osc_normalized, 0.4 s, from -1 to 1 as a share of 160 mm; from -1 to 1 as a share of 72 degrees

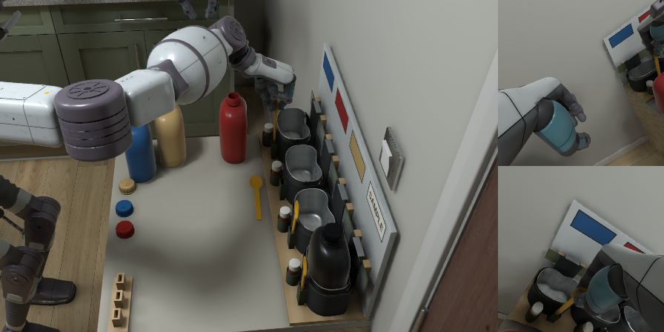R 856 79 199, 9 1 -100, 99 4 9, 0, tips 21 48 152, 25 68 155, 9 55 80. L 629 387 284, 15 2 -99, -98 -11 -15, 23, tips 21 -36 153, 29 -80 155, 5 -80 155. Base. Camera 816 -1060 1102, -2 71 -70, 100 4 1

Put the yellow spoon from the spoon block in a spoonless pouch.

[0.006, 0.001, -0.179, 0.000, 0.000, 0.000, 1.00, 0.000, 0.000, 0.000, 0.000, 0.000, 0.000, 0.000, 0.000, 0.000, 0.000, 0.000, 0.000, 0.000, 0.000, 0.000, 0.61, 0.000, 0.000, 0.000, 0.000, 0.000, 0.000, 0.000, 0.000, 0.000, 0.000, 0.000, 0.000]
